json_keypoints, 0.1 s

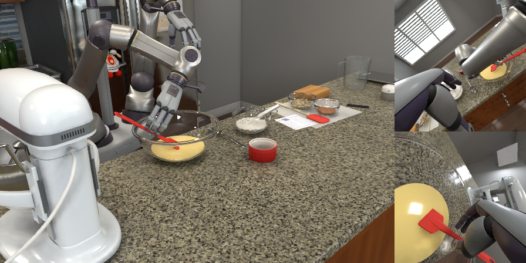R 474 -294 93, -47 -26 -84, 47 -88 0, 24, tips 17 32 136, 24 73 138, 5 73 138, -14 74 134. L 392 -2 276, 0 0 -100, -93 37 0, 106, tips 17 12 136, 28 -115 137, 6 -116 138, -18 -116 134. Camera 1148 -1169 542, -47 79 -39, 87 50 -4
{"right": {"points": [530.5, -263.0, 194.2, 463.3, -274.1, 93.0, 484.3, -313.1, 93.0], "thumb": [16.8, 31.9, 136.5], "index": [24.4, 72.7, 137.9], "middle": [5.5, 72.7, 137.7], "ring": [-13.8, 73.8, 134.0]}, "left": {"points": [392.3, -2.2, 395.8, 333.8, 20.9, 275.8, 450.6, -25.4, 275.8], "thumb": [16.6, 12.1, 135.8], "index": [28.4, -114.9, 137.3], "middle": [5.5, -115.6, 137.8], "ring": [-17.6, -116.0, 133.8]}}

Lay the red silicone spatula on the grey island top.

{"right": {"points": [526.0, -267.2, 182.6, 458.2, -277.7, 81.4, 480.9, -319.0, 81.4], "thumb": [16.8, 29.5, 137.2], "index": [24.5, 72.2, 137.7], "middle": [5.5, 72.9, 137.7], "ring": [-13.9, 73.8, 134.1]}}
